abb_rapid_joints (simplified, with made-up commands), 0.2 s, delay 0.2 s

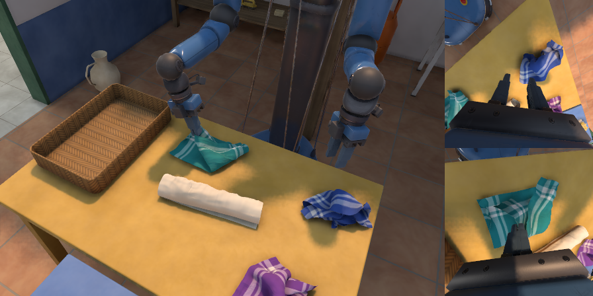R joints 0 12 83 21 -94 1, 512 -137 81, 0 35 -94, -1 94 35, 2. L joints 11 2 109 2 -101 -55, 470 284 142, 18 0 -98, 70 71 12, 37. Torso joints 763. Base. Camera 1155 291 810, -61 -32 -72, -48 88 2
T_ROB_R: MoveAbsJ [0.0,12.0,82.9,20.7,-94.4,1.3], v10, fine, tool0;
T_ROB_R: g_MoveTo 1.7;
T_ROB_L: MoveAbsJ [11.1,1.6,109.0,2.2,-100.6,-55.5], v10, fine, tool0;
T_ROB_L: g_MoveTo 37.0;
Set_torso [762.6];
Set_base [0.0,0.0,0.0];

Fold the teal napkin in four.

T_ROB_R: MoveAbsJ [5.7,12.1,78.5,24.7,-92.7,-5.3], v150, fine, tool0;
T_ROB_R: g_MoveTo 0.5;
Set_base [0.2,0.0,0.0];
